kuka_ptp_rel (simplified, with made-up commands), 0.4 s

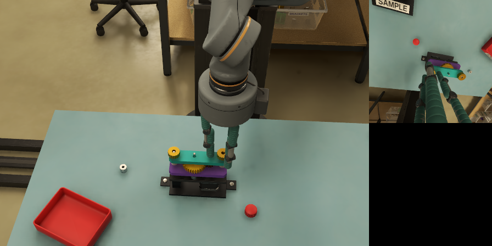R joints 13 -14 36 98 -14 53 -68, 600 -28 120, -1 0 -100, 81 -58 0, 35. Torso joints 816. Base. Camera 1155 -46 857, -65 -7 -76, -8 100 -2

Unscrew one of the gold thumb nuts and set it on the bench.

PTP_REL {A1 -5.64, A2 7.85, A3 -0.44, A4 0.85, A5 0.11, A6 -0.52, A7 45.48}
